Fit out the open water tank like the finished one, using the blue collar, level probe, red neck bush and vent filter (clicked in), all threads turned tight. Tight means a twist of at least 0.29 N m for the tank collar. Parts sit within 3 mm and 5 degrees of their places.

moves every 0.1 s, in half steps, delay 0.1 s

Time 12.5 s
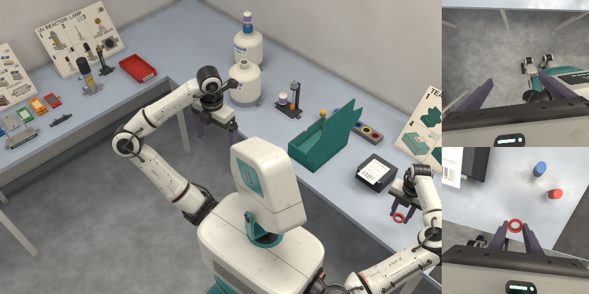C549 R642842443500600500577500436040e625759371 L480747461500600500577500436128e417718442

R500460500e498460501 L500460500e500460500
R500462500e500462500 L500462500e500462500
R500462500e500462500 L500462500e500462500
R500462500e501462502 L500464500e498462501
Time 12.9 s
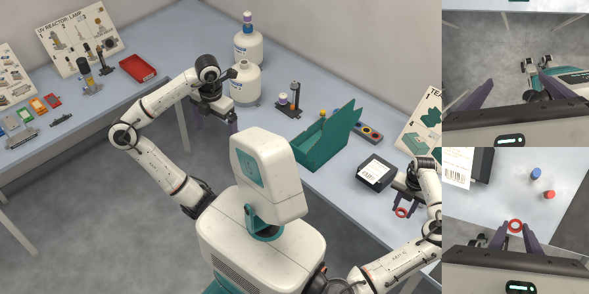C549 R642833443500600500577500436040e625750371 L480738461500600500577500436128e417709442

R500460500e499460503 L500462500e500460500
R500460500e499460503 L500460500e500460500
R500462500e501462502 L500462500e500460500
R500470500e501466502 L500470500e496464502
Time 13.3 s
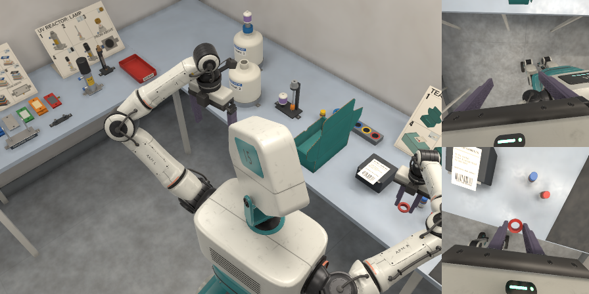C549 R642824443500600500577500436040e625741371 L480729461500600500577500436128e417700442

R500482500e501474502 L500482500e495474503
L500492500
hold
hold
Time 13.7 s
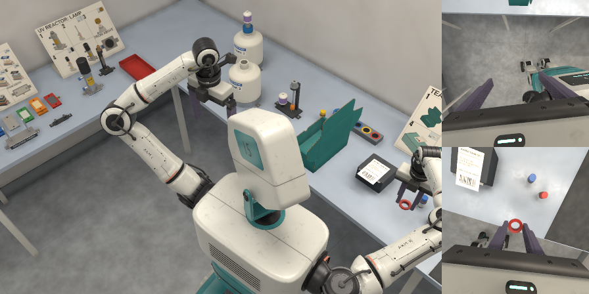C549 R642821443500600500577500436040e625736371 L480726461500600500577500436128e416694442

hold
hold
R487480506
R473458513
R461438520
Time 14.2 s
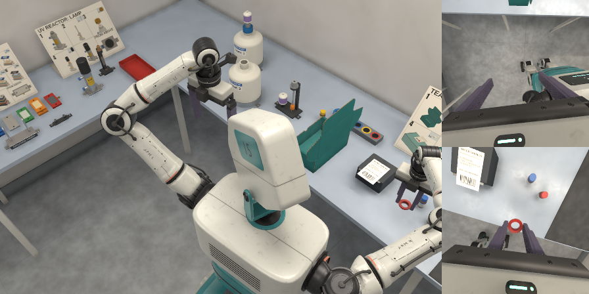C549 R641819443500600500577500436040e625735371 L480726461500600500577500436128e416694442

R452424525
R448416526
R446414525
R446414525e471456522
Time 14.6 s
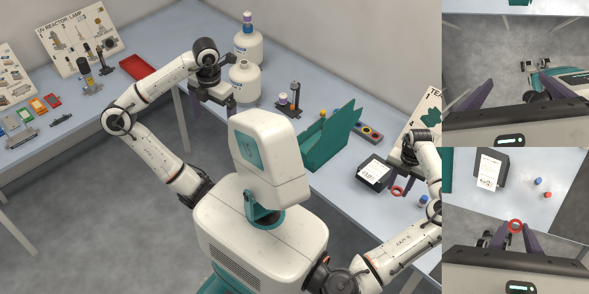C549 R631803448500600500577500436040e622727374 L480726461500600500577500436128e416694442

R445414528e467456524
R445416528e466462527
R446418525e463466526
R451424523e463470526
